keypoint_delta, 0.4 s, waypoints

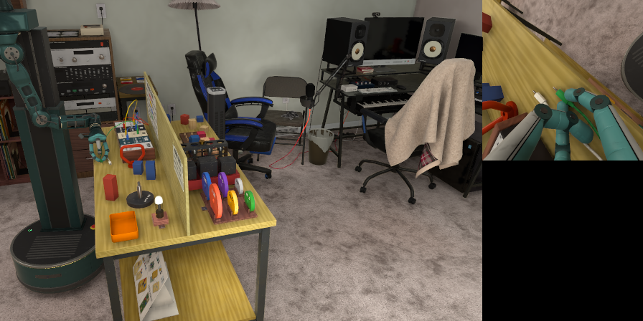R -712 953 1888, 24 79 -57, -31 61 73, 21, tips 0 29 105, 11 6 154, -12 7 153. Base. Camera 1792, 1 45 89, 100 -3 0

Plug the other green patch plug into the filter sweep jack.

R500485499495509511504491490t500500499i490495496m509495495 B500500500
